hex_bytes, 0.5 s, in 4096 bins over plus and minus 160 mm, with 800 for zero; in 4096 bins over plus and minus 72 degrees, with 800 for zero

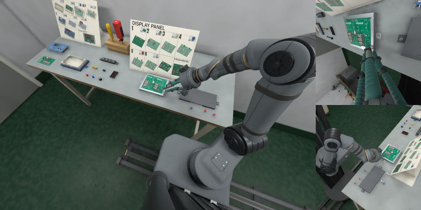R 56 564 416, -63 75 22, 76 51 41, 23. Base. Camera 635, 0 88 47, 100 0 0

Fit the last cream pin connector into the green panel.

8447BC7B664B76CC16C66800800800
